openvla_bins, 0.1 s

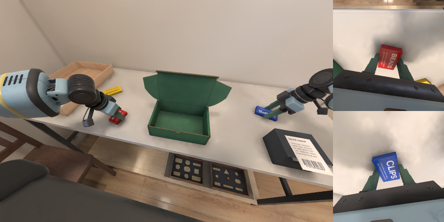R 498 6 546, -26 50 82, -56 61 -55, 54. L -235 23 530, 12 43 90, -90 -33 28, 49. Base. Camera 428, 0 -67 -74

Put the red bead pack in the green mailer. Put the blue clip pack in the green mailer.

126 121 118 128 128 128 116 129 120 119 128 127 127 105 128 128 128
